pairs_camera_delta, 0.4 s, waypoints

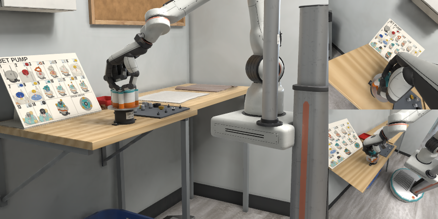R -163 -69 1494, -4 98 19, -91 -11 40, 0, tips 25 51 155, 26 80 158, 9 63 92, -14 60 81, -31 58 74. Base. Camera 1174, -2 -98 -18

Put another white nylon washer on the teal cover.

position x=+0 y=+3 z=+0 rotation rx=+0.1 ry=+0.1 rz=-0.1 thumb thumb_x=+1 thumb_y=+5 thumb_z=-2 index index_x=+1 index_y=-4 index_z=-3 middle middle_x=+0 middle_y=+0 middle_z=+0 ring ring_x=+0 ring_y=+0 ring_z=+0 little little_x=+1 little_y=+0 little_z=+0 | base forward=+0 left=-1 turn_left=+0.0
